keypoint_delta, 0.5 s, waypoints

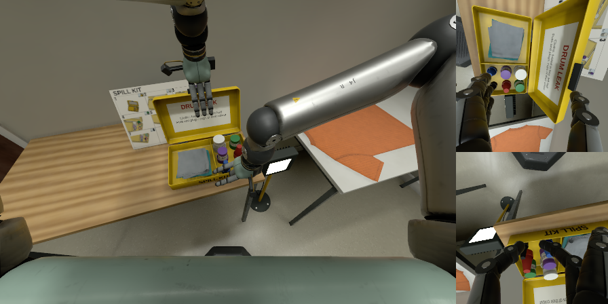R 52 507 285, -7 97 24, -99 -4 -16, 23, tips 0 -21 145, 23 98 133, 0 20 146, -23 102 129. L -100 299 490, -8 96 25, -24 -26 93, 126, tips 0 76 145, 23 -75 146, 0 -74 146, -23 -75 146. Base. Head 0 52. Camera 643, -1 79 62, 100 1 0

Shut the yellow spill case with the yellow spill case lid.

R492501505495501498504501499t500500500i500504496m500500500r500500500 L489504506503500499501499498t500500500i500500500m500500501r500500500 B495491494
